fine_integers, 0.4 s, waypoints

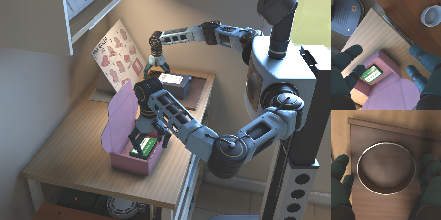R 459 -625 26, -1 -10 -99, -99 12 0, 110, tips 19 -63 131, 19 63 131, -19 63 131, -19 -63 131. L 484 203 236, -1 -1 -100, 90 44 -1, 69, tips 19 43 129, 19 -43 129, -19 -43 129, -19 43 129. Base. Camera 467 1172 1062, -3 -82 -58, -100 2 1
45932,-62486,2642,20391,-22889,1028,11043,1886,-6321,13110,1857,6342,13084,-1857,6335,13079,-1857,-6344,13058,48448,20334,23615,-16597,-26658,233,6934,1857,4297,12941,1857,-4258,12922,-1857,-4278,12925,-1857,4301,12906,0,0,0

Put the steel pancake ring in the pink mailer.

45963,-62439,2629,20388,-22894,1064,10048,1886,-5821,13109,1857,5742,13084,-1857,5735,13079,-1857,-5744,13058,48454,20330,23609,-16602,-26664,245,6941,1857,4271,12944,1857,-4294,12922,-1857,-4311,12925,-1857,4353,12936,7,-4,-2
